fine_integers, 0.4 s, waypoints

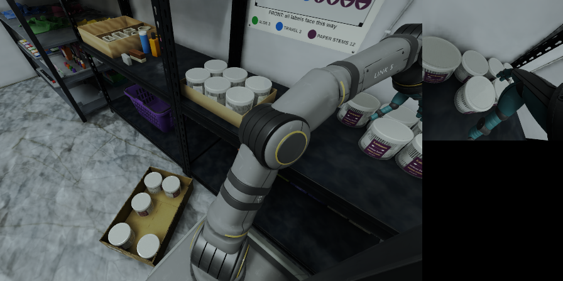R -96 -499 665, 0 0 -100, -71 -70 0, 81, tips 13 -24 96, 17 102 96, 3 102 97. Base. Head -48 47. Camera -7 99 988, 46 -51 -73, -74 -67 0
-9570,-49907,66518,28952,-12133,44,8060,1263,-2369,9576,1739,10213,9642,324,10236,9705,0,0,0,-8302,8148

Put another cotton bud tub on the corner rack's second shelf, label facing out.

2306,-41461,66574,30669,-12100,419,8060,1269,-2408,9552,1747,10203,9650,311,10252,9688,0,2,0,-8315,8148
